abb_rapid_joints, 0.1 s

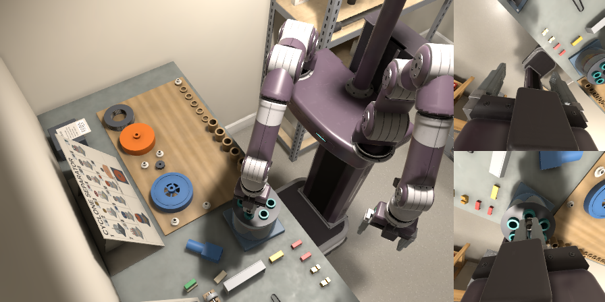R joints -39 47 16 74 0 42 0, 439 115 203, 0 0 -100, 63 -78 0, 13. L joints 52 -1 25 121 0 35 -20, 233 411 320, 0 1 -100, 53 -85 0, 94. Torso joints 851. Base. Camera 806 540 1313, -31 -47 -82, -85 53 1
T_ROB_R: MoveAbsJ [-38.8,47.4,15.6,74.3,-0.3,42.4,0.1], vmax, fine, tool0;
T_ROB_R: g_MoveTo 13.4;
T_ROB_L: MoveAbsJ [51.9,-1.1,24.7,120.7,-0.1,35.2,-19.8], vmax, fine, tool0;
T_ROB_L: g_MoveTo 94.0;
Set_torso [850.6];
Set_base [0.0,0.0,0.0];

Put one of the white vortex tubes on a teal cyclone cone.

T_ROB_R: MoveAbsJ [-38.8,47.9,15.8,74.0,-0.2,42.0,0.1], vmax, fine, tool0;
T_ROB_R: g_MoveTo 0.0;
T_ROB_L: MoveAbsJ [52.0,-1.1,24.7,120.6,-0.1,35.3,-19.9], vmax, fine, tool0;
